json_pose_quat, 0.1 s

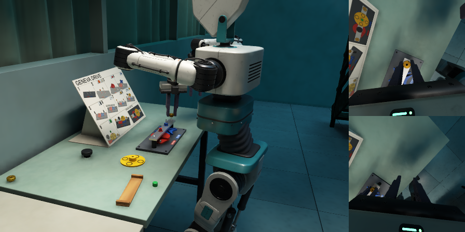R 299 -212 167, 0 0 -100, -70 -71 0, 42. L 335 -26 95, 11 -10 -99, -71 -71 0, 25. Base. Camera -387 1173 541, 48 -82 -31, -86 -52 3
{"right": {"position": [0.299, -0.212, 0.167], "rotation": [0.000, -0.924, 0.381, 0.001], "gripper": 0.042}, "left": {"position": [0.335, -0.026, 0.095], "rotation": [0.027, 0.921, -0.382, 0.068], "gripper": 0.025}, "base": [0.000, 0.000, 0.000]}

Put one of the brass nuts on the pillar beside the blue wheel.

{"left": {"position": [0.334, -0.026, 0.091], "gripper": 0.000}}
